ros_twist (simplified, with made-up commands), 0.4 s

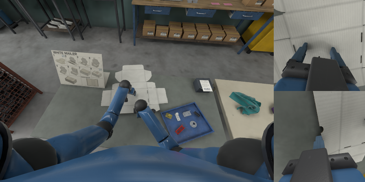R 400 -22 22, 15 1 -99, 99 5 15, 0. L 590 60 18, 30 -9 -95, -29 -96 0, 80. Base. Head 0 58. Camera 94 0 841, 53 0 -85, 0 -100 0

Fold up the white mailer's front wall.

right_twist: {linear: {x: 0.071, y: -0.026, z: 0.087}, angular: {x: 0.03, y: -0.30, z: 0.01}}
right_gripper: {position: 0.000}
left_twist: {linear: {x: 0.000, y: 0.000, z: 0.000}, angular: {x: 0.00, y: 0.00, z: 0.00}}
left_gripper: {position: 0.080}
cmd_vel: {linear: {x: 0.000, y: 0.000}, angular: {z: 0.000}}
head: {pan: 0.00, tilt: 0.00}
